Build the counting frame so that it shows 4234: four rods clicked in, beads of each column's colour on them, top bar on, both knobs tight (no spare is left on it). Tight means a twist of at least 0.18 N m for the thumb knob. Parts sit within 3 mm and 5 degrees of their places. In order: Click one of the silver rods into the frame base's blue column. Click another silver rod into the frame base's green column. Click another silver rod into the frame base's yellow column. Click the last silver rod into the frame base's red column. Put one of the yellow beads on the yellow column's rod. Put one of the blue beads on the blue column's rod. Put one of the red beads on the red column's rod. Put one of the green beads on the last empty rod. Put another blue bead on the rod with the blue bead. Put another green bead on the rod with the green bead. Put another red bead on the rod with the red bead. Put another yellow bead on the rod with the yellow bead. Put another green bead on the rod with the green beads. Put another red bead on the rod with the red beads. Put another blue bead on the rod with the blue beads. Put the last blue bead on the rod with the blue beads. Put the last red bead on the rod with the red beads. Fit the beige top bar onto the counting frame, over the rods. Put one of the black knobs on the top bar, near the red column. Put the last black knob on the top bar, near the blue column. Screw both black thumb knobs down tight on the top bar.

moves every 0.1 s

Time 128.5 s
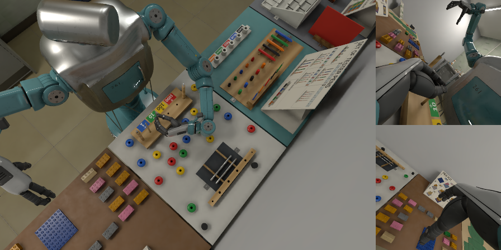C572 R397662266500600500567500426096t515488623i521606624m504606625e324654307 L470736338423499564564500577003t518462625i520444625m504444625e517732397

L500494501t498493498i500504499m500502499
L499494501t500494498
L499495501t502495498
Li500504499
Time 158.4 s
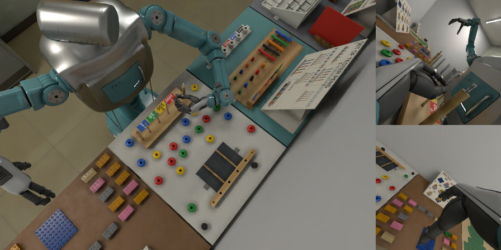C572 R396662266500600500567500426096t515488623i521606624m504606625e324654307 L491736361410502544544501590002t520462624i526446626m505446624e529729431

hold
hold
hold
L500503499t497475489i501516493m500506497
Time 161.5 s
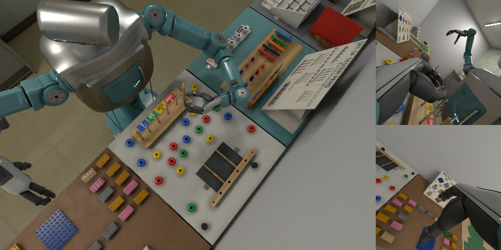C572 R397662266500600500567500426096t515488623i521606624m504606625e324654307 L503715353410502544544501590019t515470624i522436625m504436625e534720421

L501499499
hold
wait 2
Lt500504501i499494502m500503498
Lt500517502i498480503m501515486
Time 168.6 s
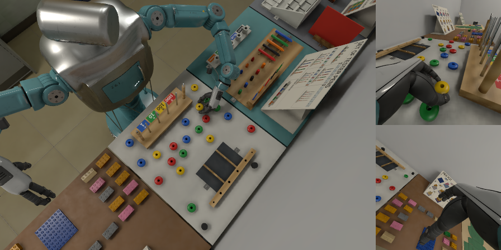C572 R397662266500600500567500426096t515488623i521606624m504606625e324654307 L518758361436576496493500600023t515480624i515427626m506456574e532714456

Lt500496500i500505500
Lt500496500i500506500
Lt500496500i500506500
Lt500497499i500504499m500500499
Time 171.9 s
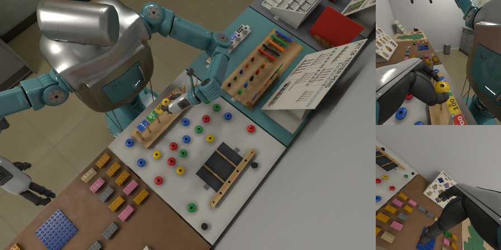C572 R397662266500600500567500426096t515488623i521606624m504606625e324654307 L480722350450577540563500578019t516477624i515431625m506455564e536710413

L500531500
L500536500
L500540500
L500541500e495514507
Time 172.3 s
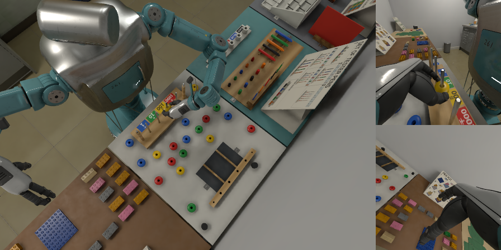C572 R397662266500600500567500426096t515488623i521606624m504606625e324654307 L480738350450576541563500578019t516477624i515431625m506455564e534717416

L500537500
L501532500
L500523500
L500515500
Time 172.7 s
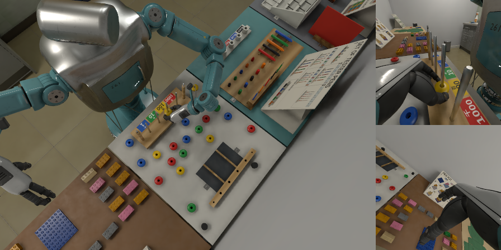C572 R397662266500600500567500426096t515488623i521606624m504606625e324654307 L480749350450576541563500578019t516477624i515431625m506455564e532722418

L500508500
Lt499490499m500500499
hold
hold
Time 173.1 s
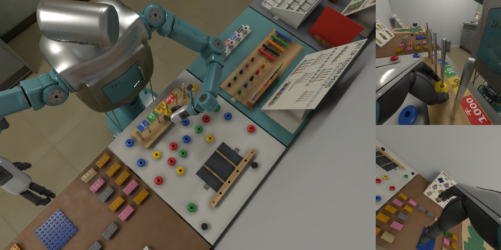C572 R397662266500600500567500426096t515488623i521606624m504606625e324654307 L480751350450577540563500578019t515477624i515431625m506455563e532723418

Lt500492498i501508498
L501499499t500498499i500503499
Lt500501500i500499500
Lt500501500i500499500
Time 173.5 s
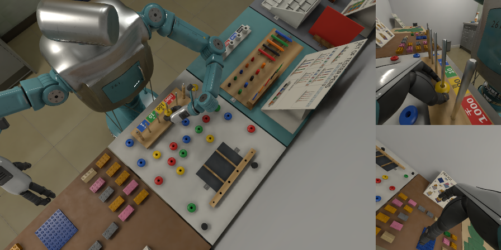C572 R396662266500600500567500426096t515488623i521606624m504606625e324654307 L480751350450577540563500578020t515478624i515430625m506455563e532723418

Lt500502500i500498500
L501499499t500502500i500498500
L504495496t500505500i500494500m500500502
L509491493t500504500m500501506
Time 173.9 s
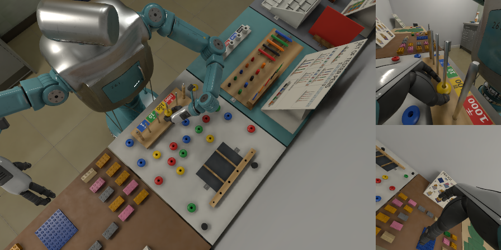C572 R397662266500600500567500426096t515488623i521606624m504606625e324654307 L481750349450577540563500578026t515481624i515426625m506455564e532722417

L516485487m500502507
L523481482500501500500m500501507
L530481477500505500500m500500506
L534484475500510500500
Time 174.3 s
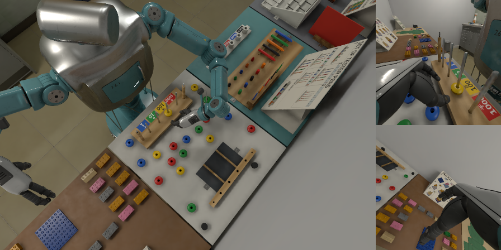C572 R397662266500600500567500426096t515488623i521606624m504606625e324654307 L492742341452577543567500575028t515483624i515423625m506457573e532718409

L532491479500515499500
L527499484500517499500
L519510490500515499500
L512518496500512499500
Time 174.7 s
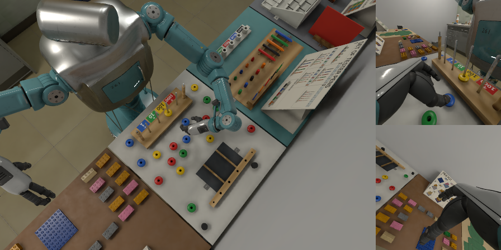C572 R396662266500600500567500426096t515488623i521606624m504606625e324654307 L503743335462577552581500559029t515483624i515423625m506457574e526711392

L506520500500507499500
L501517501
L499510501
L500503501500500500500
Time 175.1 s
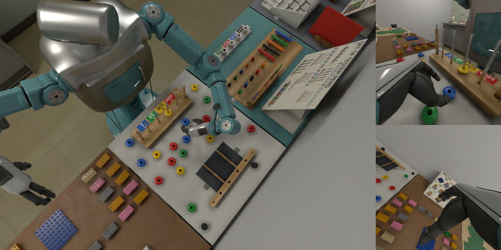C572 R397662266500600500567500426096t515488623i521606624m504606625e324654307 L504749336465577553583500555029t515483624i515423625m506457574e524713389

hold
L500500500
L499501500
L498506502
L497511505
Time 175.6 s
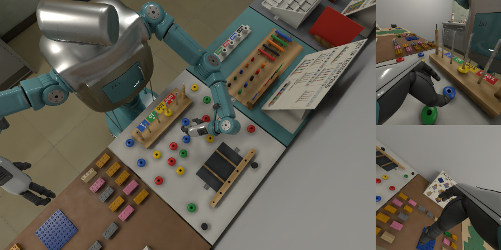C572 R396662266500600500567500426096t515488623i521606624m504606625e324654307 L503750336464577553583500555029t515483624i515423625m506457574e524713389

L495516508e504508510
L493518510
L494517509
L496512506
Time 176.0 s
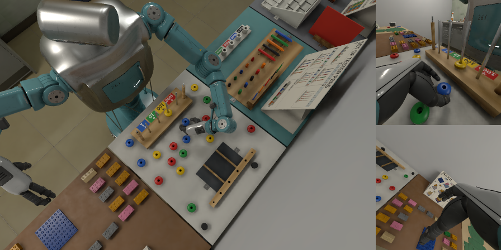C572 R397662266500600500567500426096t515488623i521606624m504606625e324654307 L501757340464577553583500555029t515483624i515423625m506457574e525717394

L498506503
hold
L500501500
hold
Lt500497500i500503500
Lt500495500i500505500
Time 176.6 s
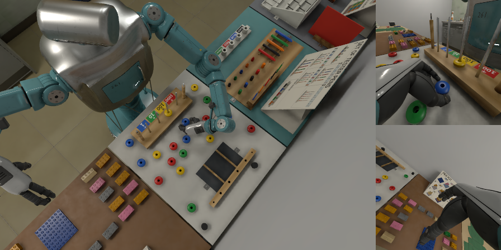C572 R396662266500600500567500426096t515488623i521606624m504606625e324654307 L500758340465577553583500555027t516483624i515424625m506457574e525718394

hold
Lt500496500i500505500
Lt499496500i500505500
Lt499496500i500505500
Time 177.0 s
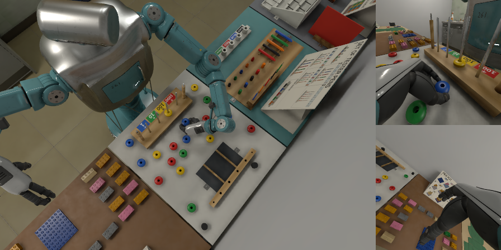C572 R396662266500600500567500426096t515488623i521606624m504606625e324654307 L500758340464577553583500555020t516478624i515429626m506457574e525718394

Lt499496500i500505500
Lt499498499i500503499
Lt500494499i501506499m500500499
Lt500490498i501510498m500500497
L500499500t500491498i501509498
L500493500t500490498i501510498m500500497
L499485500t500492498i501508498m500500497
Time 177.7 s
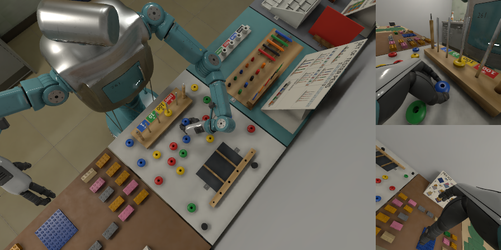C572 R397663266500600500567500426096t515488623i521606624m504606625e324654307 L500757340464577553583500555018t516477624i516431625m506457571e525718395

L496475499t500495499i500504499m500500497
L492468497501499500500t500496499i500503499m500500497
L482463492501496500500m500500497
L472461488500493500500
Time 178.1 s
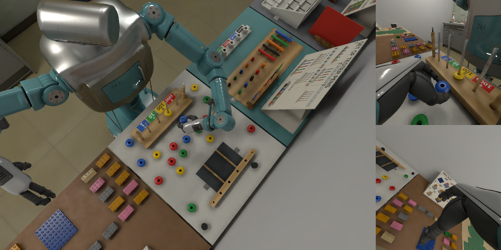C572 R397662266500600500567500426096t515488623i521606624m504606625e324654307 L496745339464577553582499557019t516477624i515430625m506456567e527714395

L465463486500492500500i500505499m500499500e503490498
L463464485500491501500t500495499i500506499m500499500e501489495
L462465484500491501500t500494499i501507499m500499499e499490492
L462464484500491501500t500493499i501508499m500500498
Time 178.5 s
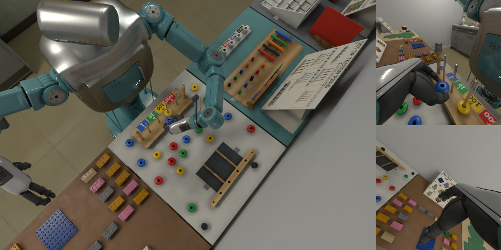C572 R397662266500600500567500426096t515488623i521606624m504606625e324654307 L481729332457577548574499567019t516477624i515431625m506456566e527710392

L462465485500491501500t500491498i501509498m500500498
L464467486500491500500t500492499i501507498m500500498
L467477490500492500500t500491499i501508498
L471488495500494501500t501492499i501507499
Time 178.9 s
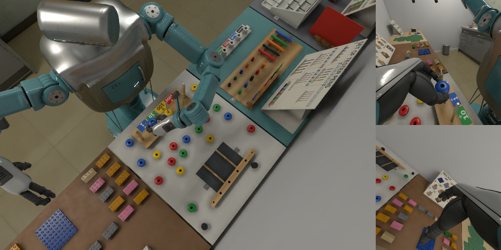C572 R396662266500600500567500426096t515488623i521606624m504606625e324654307 L467717327453577543566499575019t516477624i515431625m506455564e525705387

L480499501t501491498i501508498
L489506504t501495499i501505499
L496506503499499500500t500497499i501504499m500500501
L499503501m500500502
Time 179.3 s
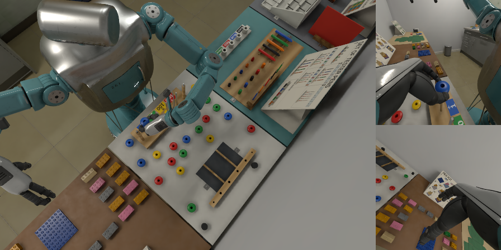C572 R397662266500600500567500426096t515488623i521606624m504606625e324654307 L459717327450576541563500577019t516477624i515431625m506455563e525707387

Lm500500503
hold
L500501500
L500505500
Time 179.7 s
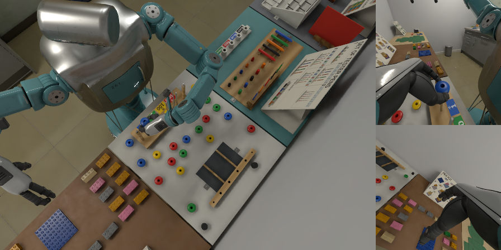C572 R397662266500600500567500426096t515488623i521606624m504606625e324654307 L459717327450577540563500578020t516478624i516431625m506455566e525707387

L500510500
L500517500
L500523500
L500531500e499512506
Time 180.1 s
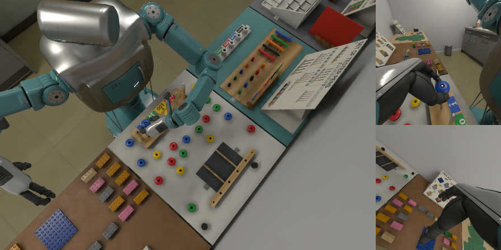C572 R397662266500600500567500426096t515488623i521606624m504606625e324654307 L459724327450577541563500578020t516478624i516431625m506455566e525711389

L500537500
L500540500
L500540500
L501537500
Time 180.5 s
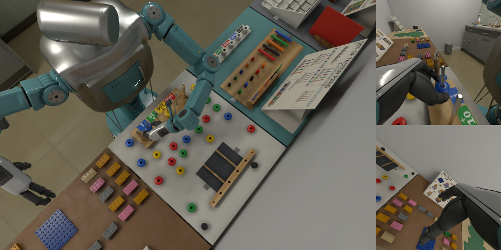C572 R397663266500600500567500426096t515488623i521606624m504606625e324654307 L459740327450576541563500578020t516478624i516431625m506455566e523718391

L500531500
L500523500
L500515500
L500508500
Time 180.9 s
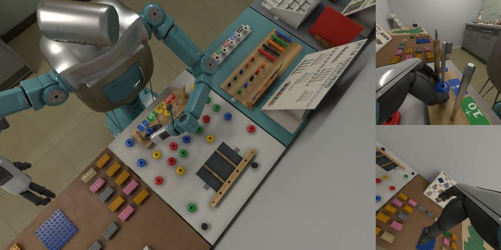C572 R397662266500600500567500426096t515488623i521606624m504606625e324654307 L459750327450576541563500578020t516478624i516431625m506455566e521723393

hold
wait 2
L501499500t500498500i500502500
Lt499500500i500501500
L501499499t500501500i500499500
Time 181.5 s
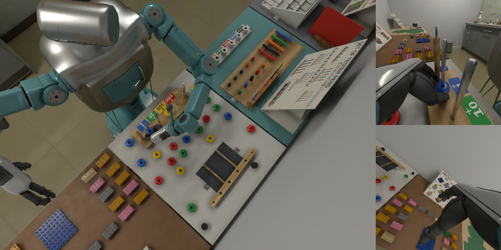C572 R397662266500600500567500426096t515488623i521606624m504606625e324654307 L459751327450577540563500578020t516478624i515430625m506455566e521723393

Lt500502500i500498500
Lt500503500i500498500
L501499499t500503500i500497500
L504496497t500503500i500496500m500501503
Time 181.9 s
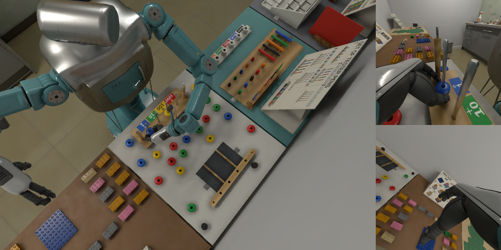C572 R397662266500600500567500426096t515488623i521606624m504606625e324654307 L460751327450577540563500578025t515481624i515427625m506455566e521723393

L509491493i500496500m500501505
L516485487t500502500i500497500m500500505
L523481481m500500504
L534481477500497500500m500500503
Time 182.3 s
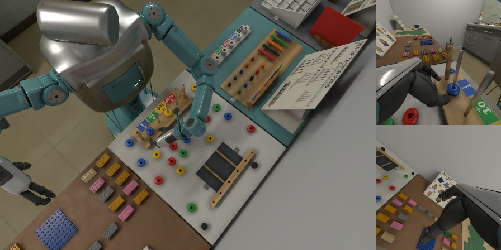C572 R396662266500600500567500426096t515488623i521606624m504606625e324654307 L468744320450576540563500578028t515483624i515424625m506456572e521719389

L542484475501494500500e501478488
L548491476500490499500
L548498479500487499500m500500501
L538510484500488500500
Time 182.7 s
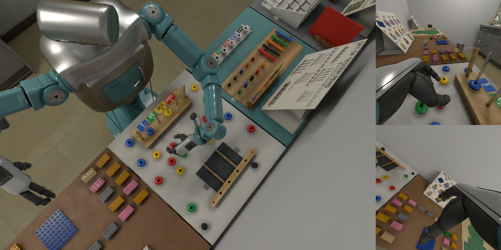C572 R397662266500600500567500426096t515488623i521606624m504606625e324654307 L487741310444576533550500587028t515483624i515424625m506456574e521712385

L526519489500491500500
L512521495
L503516500
L499509501
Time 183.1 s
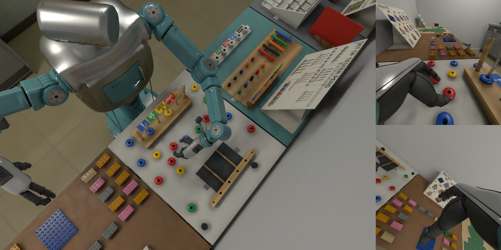C572 R397663266500600500567500426096t515488623i521606624m504606625e324654307 L492748308442576530545500589028t515483624i515424625m506456574e520714385

hold
hold
hold
L497506501499499499500
L494512503
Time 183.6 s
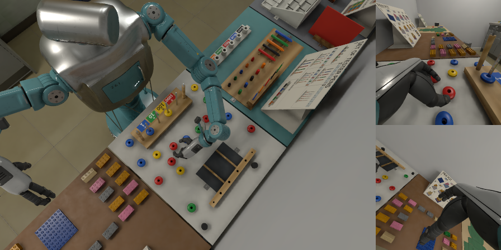C572 R396662266500600500567500426096t515488623i521606624m504606625e324654307 L491750308443577529545500589028t515483624i515424625m506456574e520715385

L491517505
L490518505
L491516505
L493512503
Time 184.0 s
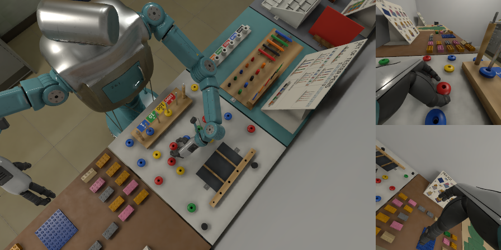C572 R397662266500600500567500426096t515488623i521606624m504606625e324654307 L487757311443577528544500590028t515483624i515424625m506456574e520720388

L496507502
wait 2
Lt500497500i500503500
Lt500495500i500505500
hold
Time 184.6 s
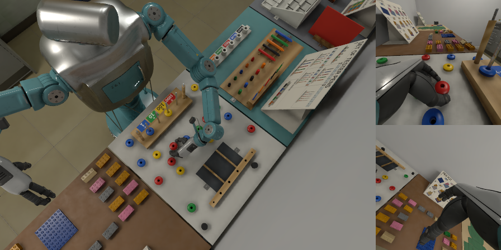C572 R397662266500600500567500426096t515488623i521606624m504606625e324654307 L486758311443577528544500590027t516482624i516425625m506456574e520721389

Lt499496500i499505500
Lt499496500i499505500
Li500505500
Lt499496500i500506500
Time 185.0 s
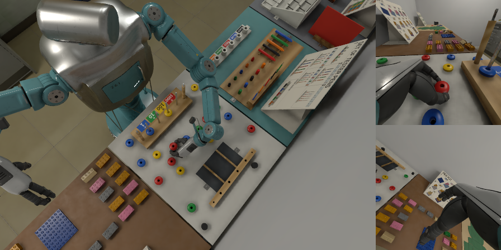C572 R396662266500600500567500426096t515488623i521606624m504606625e324654307 L486758311443577528544500590020t516478624i515429626m506456574e520721389

Lt500498499i501504499
Lt500494499i501507498m500500498
Lt500490498i501511497m500500497
L500500500m500500497
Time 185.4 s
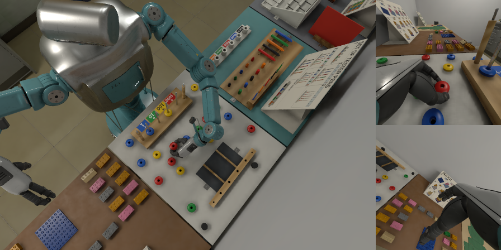C572 R396662266500600500567500426096t515488623i521606624m504606625e324654307 L486758311443577528544500590019t516477624i516431625m506456573e520721389

L500494500t500490498m500500497
L501487500m500500497e506492501
L501477503500501501500t501493499i501507499m500500497
L501470508500502501500t500496499i500504499m500500497
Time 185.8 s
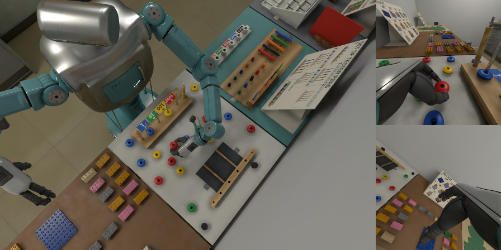C572 R397663266500600500567500426096t515488623i521606624m504606625e324654307 L487753312443577529545500589018t515477624i515431625m507456569e522718389

L502466518500503500500m500500497
L504466529500505500500t500495499
L505467536500507501500t500494499i501506499
L505468539501508501500t500493499i501507499m500499499
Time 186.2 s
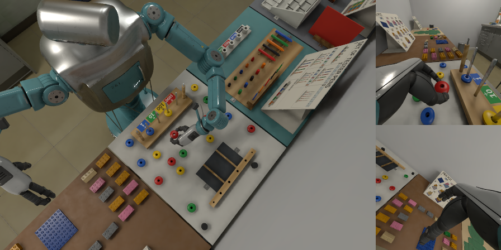C572 R397662266500600500567500426096t515488623i521606624m504606625e324654307 L488739323445577532551500586019t515477624i515431625m507456566e528715397

L505469541501508501500t501491499i502508499m500499498e516488526
L505469541500508500500i501509498m500499498
L506469541500508500500t501490498i501510498m500500498
L506470541501508501500
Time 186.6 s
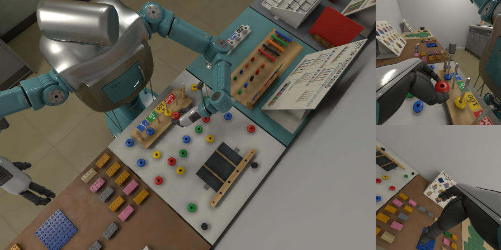C572 R397662266500600500567500426096t515488623i521606624m504606625e324654307 L491726340449577538560500580019t515477624i515431625m507455564e535710408

L505471540501508501500m500500499
L504472538501507501500
L501481533501506501500
L497493528501505500500
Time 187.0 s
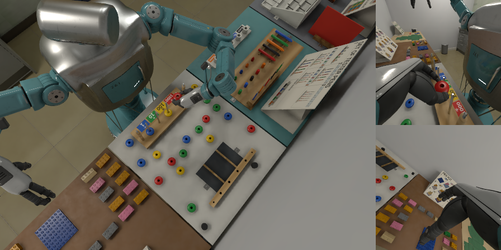C572 R396662266500600500567500426096t515488623i521606624m504606625e324654307 L492715356452577543567500574018t515476624i515431625m507455563e538706418

L495503518
L495507510500502501500t500494499i501507499
L497505504500501501500t501497499i501505499m500500501
Lm500500502
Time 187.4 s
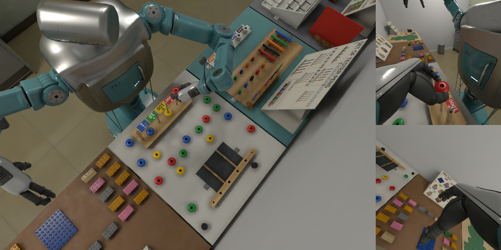C572 R397662266500600500567500426096t515488623i521606624m504606625e324654307 L490717362454577544569500572019t515477624i515431626m507455563e538707422

Lm500501503
Lt500495499i500504499
L500501500
L499505499
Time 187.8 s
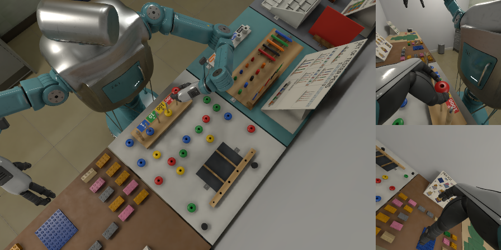C572 R397662266500600500567500426096t515488623i521606624m504606625e324654307 L490717362454576545569500572019t516478624i515431625m507456566e538707422

L499510499
L499517500
L500523500e499507506
L500530500
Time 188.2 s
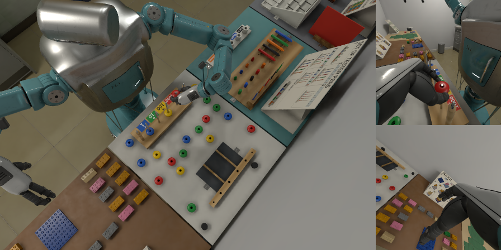C572 R397663266500600500567500426096t515488623i521606624m504606625e324654307 L490724362453576545569500572019t516477624i515431625m507456566e538710423

L500536500
L500541500
L500541500
L500537500
